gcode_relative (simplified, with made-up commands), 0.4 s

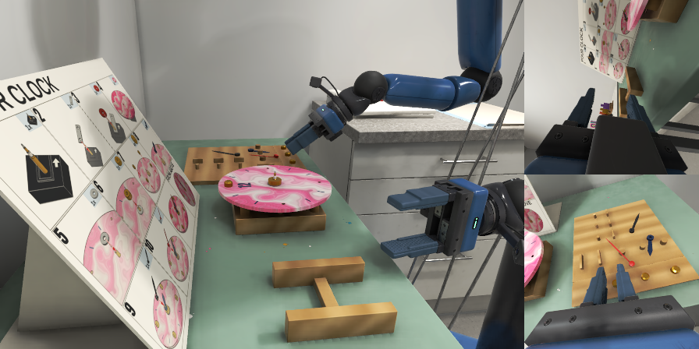R 450 -165 905, 78 0 -62, 0 -100 0, 21. L 367 262 921, 96 28 0, 0 0 -100, 60. Base. Camera 574 682 1157, -6 -93 -36, -100 6 1

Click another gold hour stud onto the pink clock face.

T1 G91 G1 X-1.1 Y-2.3 Z-5.0 A-0.3 B-0.5 C0.1 S21.0
